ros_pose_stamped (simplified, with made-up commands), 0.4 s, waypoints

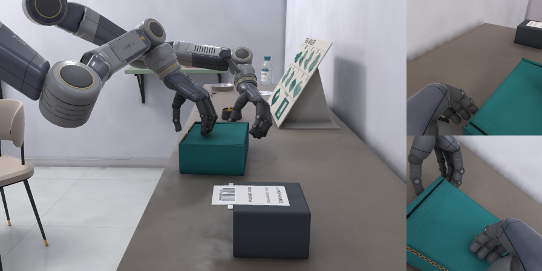R 480 99 86, -7 0 -100, 100 -1 -7, 51, tips 15 14 125, 21 81 125, 4 79 125, -13 80 121, -27 82 109. L 592 217 56, -32 -49 -81, -84 55 0, 60, tips 15 -10 124, 21 -84 125, 4 -85 125, -13 -85 122, -28 -87 110. Base. Camera 691 -909 342, -17 95 -26, 98 18 -1
right_pose: {position: {x: 0.4803, y: 0.0987, z: 0.0856}, orientation: {x: -0.709, y: -0.705, z: 0.024, w: 0.027}}
right_gripper: {position: 0.0510}
right_thumb: {thumb_x: 0.0148, thumb_y: 0.0140, thumb_z: 0.1247}
right_index: {index_x: 0.0206, index_y: 0.0809, index_z: 0.1252}
right_middle: {middle_x: 0.0038, middle_y: 0.0793, middle_z: 0.1253}
right_ring: {ring_x: -0.0127, ring_y: 0.0797, ring_z: 0.1215}
right_little: {little_x: -0.0272, little_y: 0.0816, little_z: 0.1093}
left_pose: {position: {x: 0.5920, y: 0.2175, z: 0.0565}, orientation: {x: 0.453, y: -0.836, z: 0.149, w: 0.271}}
left_gripper: {position: 0.0597}
left_thumb: {thumb_x: 0.0151, thumb_y: -0.0096, thumb_z: 0.1242}
left_index: {index_x: 0.0213, index_y: -0.0840, index_z: 0.1254}
left_middle: {middle_x: 0.0041, middle_y: -0.0847, middle_z: 0.1255}
left_ring: {ring_x: -0.0126, ring_y: -0.0852, ring_z: 0.1218}
left_little: {little_x: -0.0277, little_y: -0.0868, little_z: 0.1096}
base: {forward: 0.0000, left: 0.0000, turn_left: 0.000}

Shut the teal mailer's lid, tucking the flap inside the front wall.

right_pose: {position: {x: 0.4792, y: 0.0971, z: 0.0921}, orientation: {x: -0.710, y: -0.704, z: 0.028, w: 0.028}}
right_gripper: {position: 0.0354}
right_thumb: {thumb_x: 0.0148, thumb_y: 0.0240, thumb_z: 0.1247}
right_index: {index_x: 0.0208, index_y: 0.0695, index_z: 0.1250}
right_middle: {middle_x: 0.0036, middle_y: 0.0738, middle_z: 0.1253}
right_ring: {ring_x: -0.0127, ring_y: 0.0747, ring_z: 0.1215}
right_little: {little_x: -0.0272, little_y: 0.0716, little_z: 0.1093}
left_pose: {position: {x: 0.5963, y: 0.2200, z: 0.0616}, orientation: {x: 0.453, y: -0.836, z: 0.149, w: 0.271}}
left_gripper: {position: 0.0595}
left_thumb: {thumb_x: 0.0149, thumb_y: -0.0095, thumb_z: 0.1241}
left_index: {index_x: 0.0212, index_y: -0.0836, index_z: 0.1253}
left_middle: {middle_x: 0.0042, middle_y: -0.0848, middle_z: 0.1255}
left_ring: {ring_x: -0.0126, ring_y: -0.0850, ring_z: 0.1218}
left_little: {little_x: -0.0274, little_y: -0.0873, little_z: 0.1092}
